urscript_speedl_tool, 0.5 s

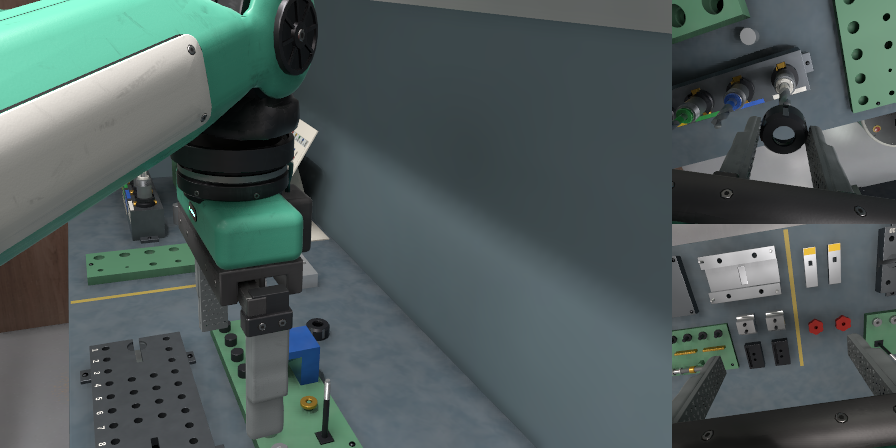R -54 234 331, 0 100 0, -42 0 91, 110. L -419 306 1281, 0 100 0, -8 0 -100, 41. Base. Camera 568, 2 38 93, 100 -6 0

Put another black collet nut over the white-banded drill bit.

speedl(in_tool([0.000, 0.000, 0.000, 0.00, 0.00, 0.00]), a=5) # right
rq_move(0) # right
speedl(in_tool([0.018, -0.005, 0.010, -0.01, 0.00, -0.30]), a=5) # left
rq_move(182) # left
set_base([0.000, 0.000, -0.002])
